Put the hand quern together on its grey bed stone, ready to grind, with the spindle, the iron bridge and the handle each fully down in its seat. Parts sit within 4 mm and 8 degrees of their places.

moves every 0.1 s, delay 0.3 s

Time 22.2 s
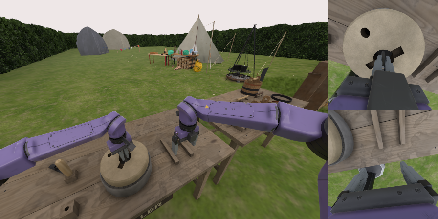C532 R524607337500600501589500546094e592541289 L451623335500600500575500567011e386568282

hold
hold
L500502500500500500513
hold
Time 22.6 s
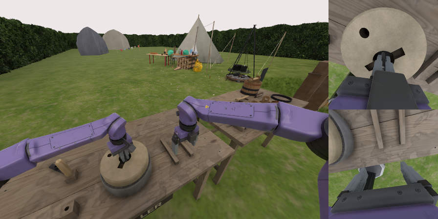C532 R524607337500600501589500546094e592541289 L451625336500600500574500567011e386568282

L500501500
L500497500
L500487500
L499476500
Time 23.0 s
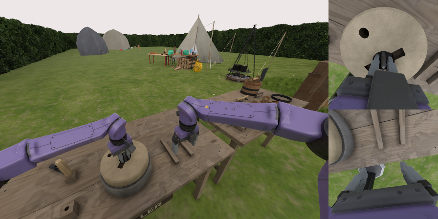C532 R524607337500600500589500546094e592541289 L451625335500600500575500567024e386568282

L497462500499500500500
L493455499499498500500
L482463500499486500500
L470478500500471500500e488498485
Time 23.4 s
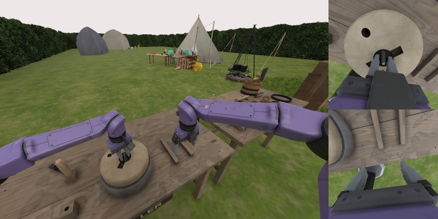C532 R524607337500600501589500546094e592541289 L451620336500600500574499567024e386567282

L460495501500459500500e483508482
L457503501500455500532
L457507501499454500500
L458507501500453501500
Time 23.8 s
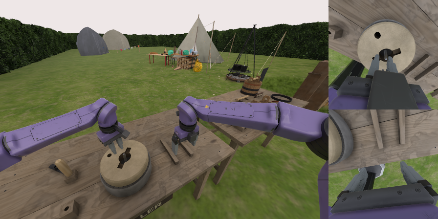C532 R524607337500600501589500546094e592541289 L444608336500600500558500581024e384562278

L458507500500453501500
L458507500500453501500
L457508500500454500500
L457508501500454500500
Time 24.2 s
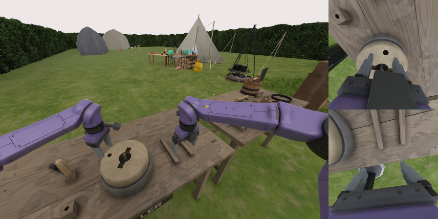C532 R524607337500600501589500546094e592541289 L428610336500600500504500600056e378565271

L458508501500453500500
L458507501500453501500
L458507501500453501500
L458507501500454500500e494511489
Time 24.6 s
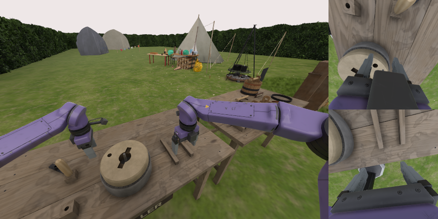C532 R524607337500600501589500546094e592541289 L413613336501600500449500586056e374569264

L458507501500454500500
L457508500500454500500
L458507500500453501500
L458507500500453501500
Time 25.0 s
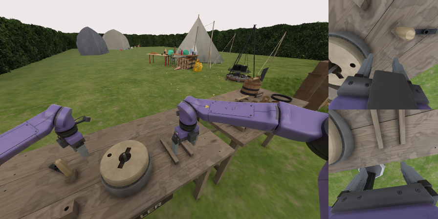C532 R524607337500600501589500546094e592541289 L398615337501600500410500544056e371571259

L458507501500453501500
L458507501500454500500
L458507501500454500500
L458507501500454500500
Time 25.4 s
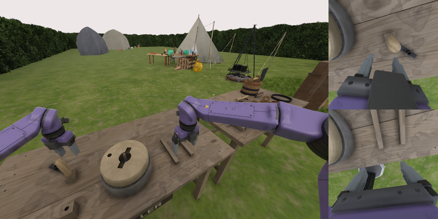C532 R524607337500600501589500546094e592541289 L383618337500600500401500487056e369574255

L458509501500453501500
L459511500500454501500
L462517500500459501500
L467524500500466501500
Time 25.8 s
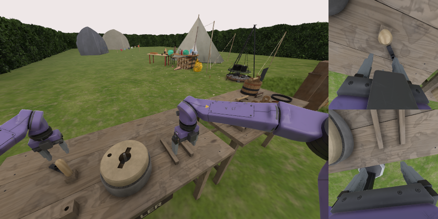C532 R524607337500600501589500546094e592541289 L368621338501600500424500434056e369575254

L476533500500478500500
L485539500
L493537500
L497530500
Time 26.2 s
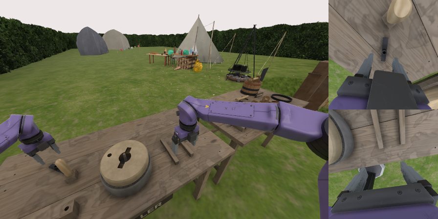C532 R524607337500600501589500546094e592541289 L354627338500600499464500407056e369576255

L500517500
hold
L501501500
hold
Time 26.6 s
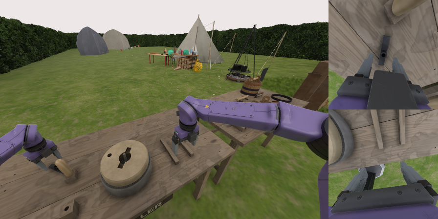C532 R524607337500600501589500546094e592541289 L351640338500600499469500405056e370579256

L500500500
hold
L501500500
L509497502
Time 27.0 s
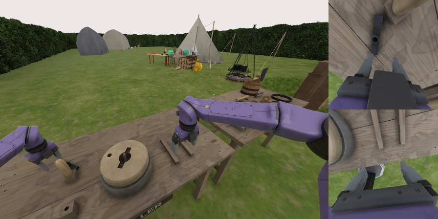C532 R524607337500600501589500546094e592541289 L352641338500600500469500405056e369580256

L518495505
L530492508500499501500
L536493510
L531499508
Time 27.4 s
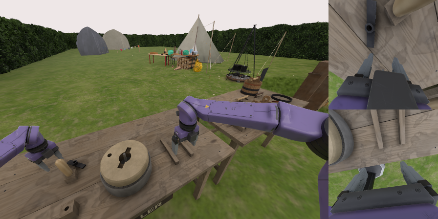C532 R524607337500600501589500546094e592541289 L353641338500600500469500405056e370580256

Re500500500 L521507506e501505504
L510509503
hold
L500501500
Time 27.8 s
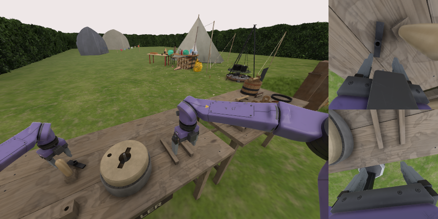C532 R524607337500600501589500546094e592541289 L364639341499600500470499405056e370579258

hold
hold
hold
L504501502498499493500
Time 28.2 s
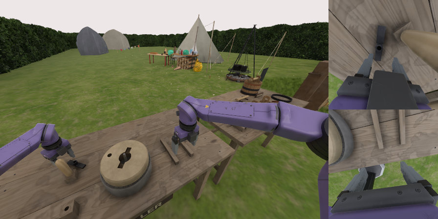C532 R524607337500600501589500546094e592541289 L366641342499600500470500405056e370580258

L508502504497498486500
L511503506495498481500
L512503506495498480481
L512506505495498483500
L511510504497498486500
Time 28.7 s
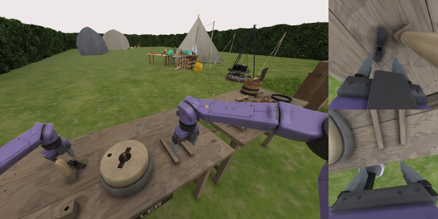C532 R524607337500600501589500546094e592541289 L367641342507600498471500404056e371580260

L510516501498499492500
L508520499
L507519498
L505514499
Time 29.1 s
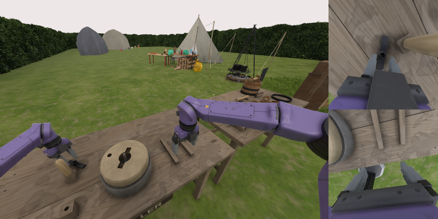C532 R524607337500600501589500546094e592540289 L371643344528596492473500404037e374582267

L502507499
L501503500
hold
L500500500
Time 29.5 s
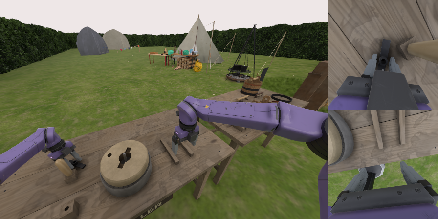C532 R524607337500600501589500546094e592541289 L374650344531595492474500404037e375585268

hold
L500499500500500500463
hold
hold
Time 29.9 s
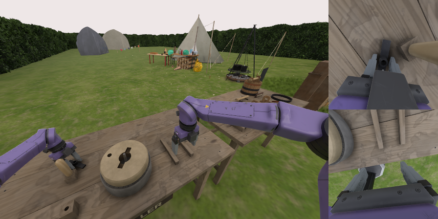C532 R524607337500600501589500546094e592541289 L374651344531595492474500404037e375585268

hold
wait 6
L500489499
L500477499
L500464500500501500500
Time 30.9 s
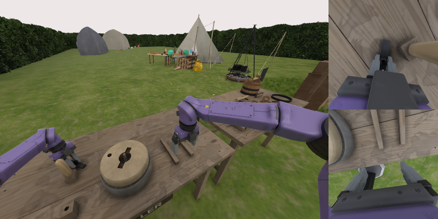C532 R524607337500600501589500546094e592540289 L374651344531595492474500404022e375585268

L501457500500503500500
L502450500500510500500
L505444499500518500500
L512441498500524500500
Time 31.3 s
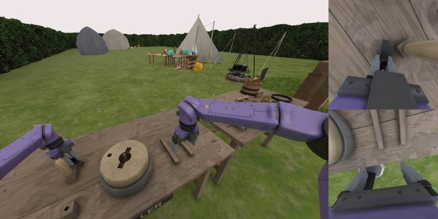C532 R524607337500600500589500546094e592540289 L374643344531595492473500404022e374583267

L522442498499526500500
L535449496499527500500
L545458495499527500500
L554471494500528500500
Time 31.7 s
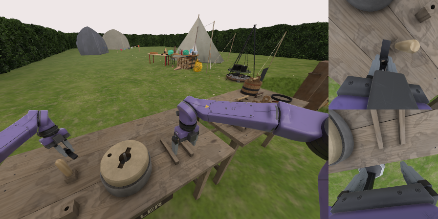C532 R524607337500600500589500546094e592540289 L376623343528595486453501412022e375575268

L560481494500528499500e507493509
L563491493500527499500
L564496493499527499500
L564499493499527500500
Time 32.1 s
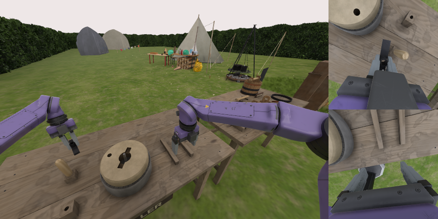C532 R524607337500600500589500546094e592541289 L392609342522595477427500432022e378567271

L564499493500527500500
L564499493500527500500
L564499493500527499500
L563499493500527499500
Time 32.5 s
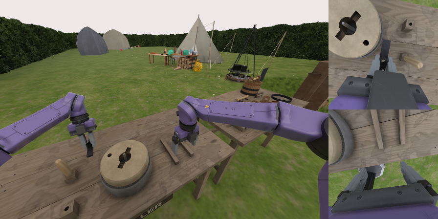C532 R524607337500600500589500546094e592541289 L415608339513595470408500460022e381566275

L561499493500525499500
L551502494500522500500
L540504496500517500500
L524509498500510500500
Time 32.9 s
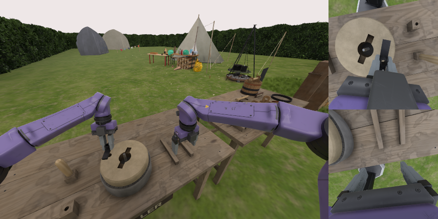C532 R524607337500600500589500546094e592541289 L437608337503595468400500493022e389564283

L513511499
L504509499
hold
hold
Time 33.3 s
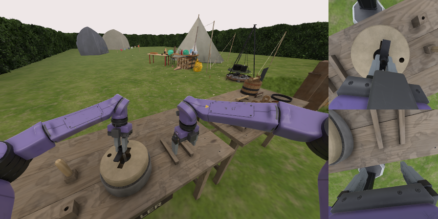C532 R524607337500600501589500546094e592541289 L450610335496595468401500512022e397563290

hold
L500499500
L500502500
L500504500
L500505500
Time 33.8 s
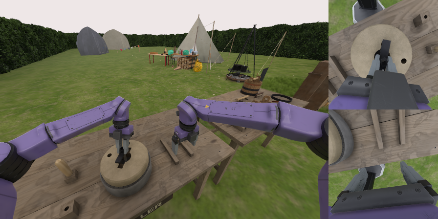C532 R524607337500600501589500546094e592541289 L451612335496595468401500512022e397564290

L501505501
L501506501
L501506500
L500506500
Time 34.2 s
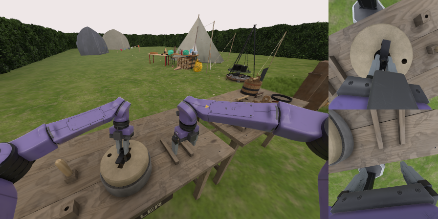C532 R524607337500600500589500546094e592541289 L451613335496595468401500512022e397565290

L500505499
L499505500
L500505500
L500506500
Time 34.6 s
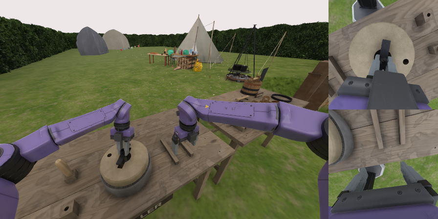C532 R524607337500600500589500546094e592541289 L451616335496595468401500512022e397566291

L500506500
L500506500
L500505500
L500505499
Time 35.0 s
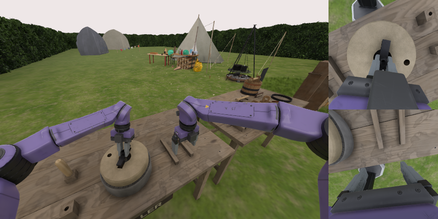C532 R524607337500600501589500546094e592541289 L451618335496595468401500512022e397567291

L500506499
L500506500
L500506500
L500505500e499507500
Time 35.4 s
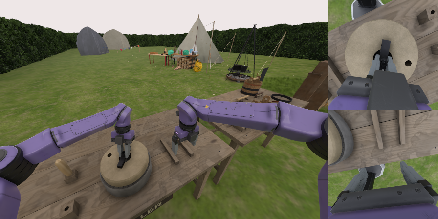C532 R524607337500600501589500546094e592541289 L451620335496595468401500512022e397568291

L500505499
L500504499
L500504500
hold
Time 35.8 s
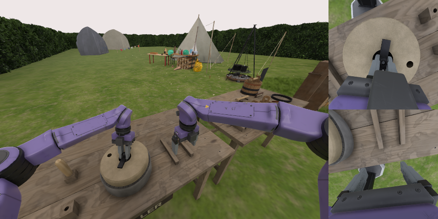C532 R524607337500600500589500546094e592540289 L451623335496595468401500512022e397570291

hold
hold
L500502500500500500510
L500501500500500500507
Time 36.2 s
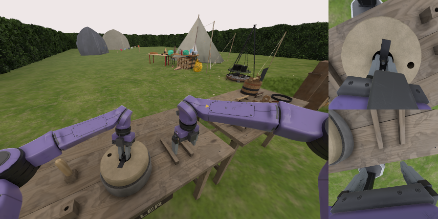C532 R524606337500600501589500546094e592540289 L451623336496595468401500512022e397571292

hold
L500497500
L500487500
L500475500
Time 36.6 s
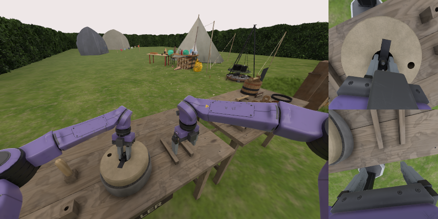C532 R524606337500600501589500546094e592540289 L451624335496595468401500512029e396571291

L498461500504500499500
L492454500507500499500
L474460497508500499500
L455474494508500499500
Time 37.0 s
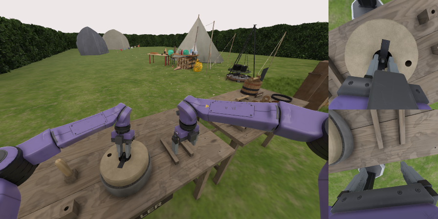C532 R524606337500600501589500546094e592540289 L451618336496595468401500512029e397569291

L440488492508499499500
L435496492509500499537
L434499492511500499500
L435500492512500499500
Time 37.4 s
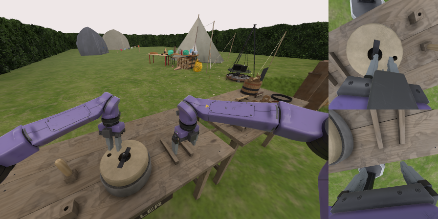C532 R524606337500600501589500546094e592540289 L440606335498597478401501512029e390562285

L435500492512500500500
L435500492511500500500
L434500491507500500500
L434501490
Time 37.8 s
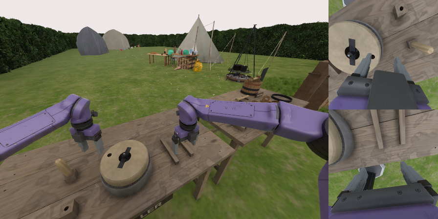C532 R524606337500600500589500546094e592540289 L417605332500600492401501512066e376565268

L437502490
L443505491
L459511493
L476516496
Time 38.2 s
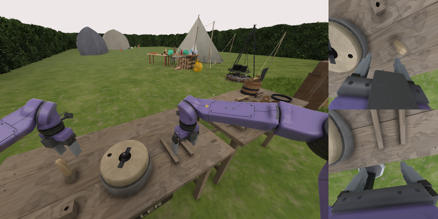C532 R524606337500600501589500546094e592540289 L394605329501600500401501512066e369569252

L490514498
L497508500
hold
hold
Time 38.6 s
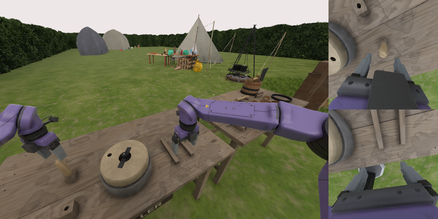C532 R524606337500600501589500546094e592540289 L380609327501600500401501512066e367573246

hold
L502509499501500500484
L503519498
L503529498
L502531499
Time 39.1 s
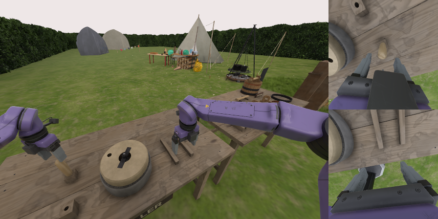C532 R524606337500600501589500546094e592540289 L379611327500600500401500512066e367573246

L501527500
L500520500
L500510500
hold
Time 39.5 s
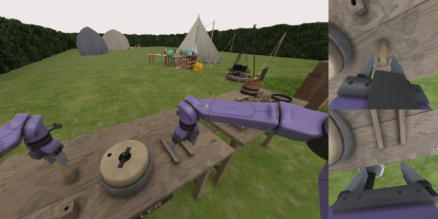C532 R524606337500600501589500546094e592540289 L380619326500600500401500512050e366575244

hold
hold
L500500500500500500460
L500500500500500500460
